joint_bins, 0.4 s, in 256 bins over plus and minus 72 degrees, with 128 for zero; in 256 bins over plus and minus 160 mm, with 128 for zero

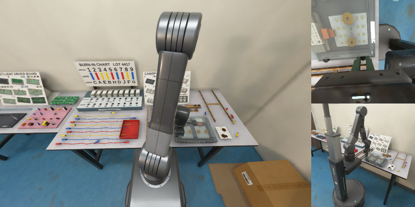R joints 20 31 131 0 18 -110, 265 -143 59, 0 0 -100, -100 0 0, 14. Torso joints 465. Base. Head 0 45. Camera -88 -1 709, 71 0 -71, 0 -100 0

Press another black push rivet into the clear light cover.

128 133 128 128 122 128 17 128 128 128 128 128 128
